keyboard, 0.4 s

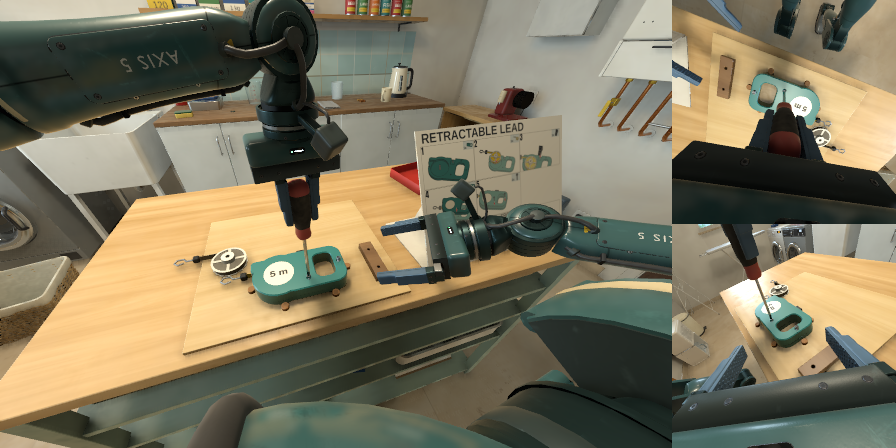R 91 288 285, -90 39 18, 20 1 98, 110. L -54 203 282, 1 100 0, -92 1 -39, 29. Base. Camera 396, 0 62 78, 100 0 0

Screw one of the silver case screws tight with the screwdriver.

L> d1 r5 e35 x28
